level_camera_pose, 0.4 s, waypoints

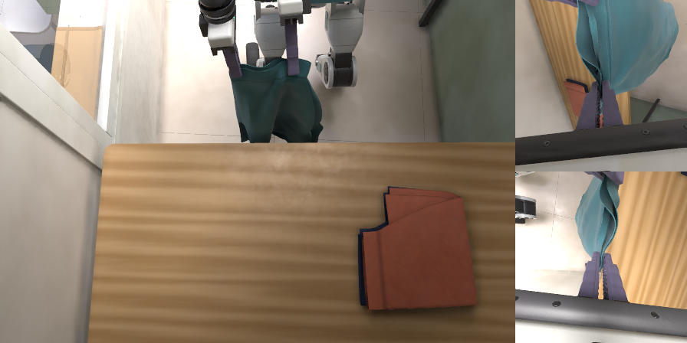R -49 939 485, 14 96 -24, 1 -24 -97, 7. L 82 939 489, 11 76 -64, -1 65 76, 5. Base. Camera 1193, 0 97 25, 100 0 0
R488735371514596476501476403007 L521735372511576436499565576005 B500500500

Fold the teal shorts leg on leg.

R488735371514596476501476403008 L521735372511576436499565576004
